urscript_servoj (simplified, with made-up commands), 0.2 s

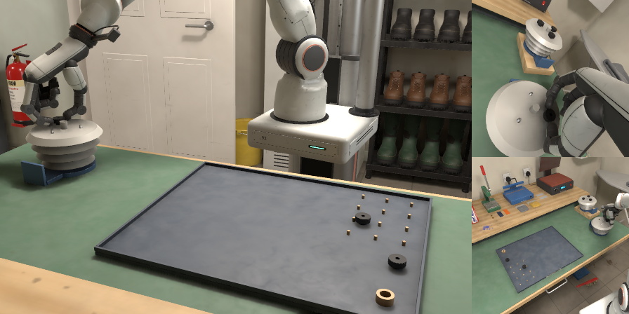R joints 35 20 100 0 27 -17, 622 -361 924, 1 -1 -100, 86 -51 1, 12, tips 14 42 155, 36 87 157, 9 63 99, -14 58 88, -31 57 80. Torso joints 440. Base. Camera 1359 527 1263, -81 -46 -36, -50 87 0
servoj([0.6169, 0.3421, 1.7406, -0.0024, 0.4686, -0.2983])
rq_move(232)
set_thumb([0.014, 0.042, 0.155])
set_index([0.036, 0.087, 0.157])
set_middle([0.009, 0.063, 0.099])
set_ring([-0.014, 0.058, 0.088])
set_little([-0.031, 0.057, 0.080])
set_torso([0.440])
set_base([0.000, 0.000, 0.0000])

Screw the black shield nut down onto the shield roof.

servoj([0.6169, 0.3420, 1.7404, -0.0035, 0.4685, -0.2965])
rq_move(250)
set_thumb([0.009, 0.049, 0.154])
set_index([0.039, 0.080, 0.156])
set_little([-0.030, 0.057, 0.080])
set_base([0.000, 0.000, -0.0002])
